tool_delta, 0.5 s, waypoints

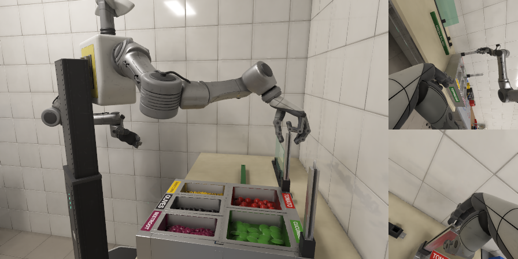R 315 201 789, 0 100 0, 97 0 -25, 31, tips 15 27 134, 25 75 136, 7 75 135, -11 43 71. L -333 275 1165, 3 -24 -97, -90 -43 8, 104, tips 9 10 133, 25 -112 135, 6 -113 135, -11 -113 131. Base. Camera 490, 0 21 98, 100 1 0

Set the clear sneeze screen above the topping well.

R500500436500500500501t499500501i500500500m500500500r500500500 L500500500t500500500i500500500m500500500 B500500500
